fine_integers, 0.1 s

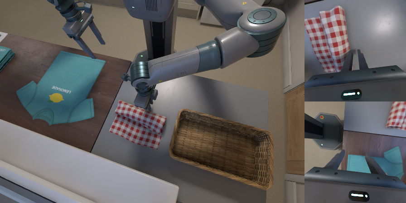R 439 -137 918, 1 14 -99, 100 -2 0, 84. L 602 180 800, 0 0 -100, -100 1 0, 19. Base. Camera 818 319 1437, -34 -19 -92, -32 94 -7
43941,-13733,91840,-21711,-21318,-1545,8421,60151,18014,79980,22051,-22375,-67,1933,0,0,0

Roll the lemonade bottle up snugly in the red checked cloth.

43923,-13695,91852,-21712,-21325,-1553,8421,61839,17995,79187,22034,-22367,-36,1933,9,3,1
